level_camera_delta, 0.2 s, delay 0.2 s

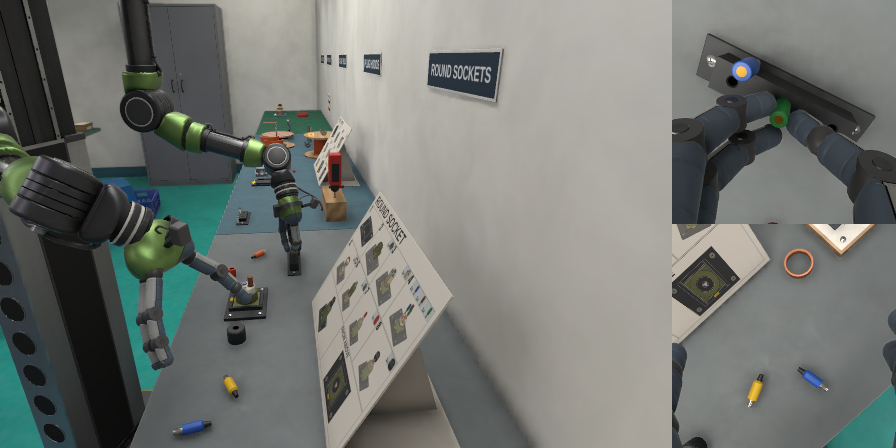R -177 331 477, 51 83 -25, -52 6 -85, 126, tips 0 -75 146, 12 74 147, -12 74 147. L -121 481 1036, 0 99 11, 44 10 -89, 4, tips 0 10 146, 12 -14 147, -12 -8 147. Base. Camera 531, 0 37 93, 100 0 0

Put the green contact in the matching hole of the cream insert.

R500500500500500500500 L500487501500500500496t500495498i500505498m500501499 B500500500
